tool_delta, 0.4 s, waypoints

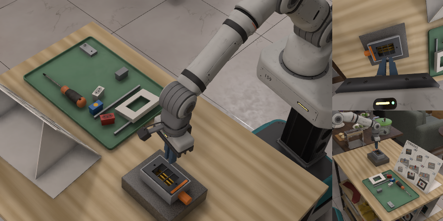R 84 1164 870, -1 100 1, -57 -1 82, 8. Camera 1320, 5 75 66, 100 -6 0

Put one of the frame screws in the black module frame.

R507455517501500496492
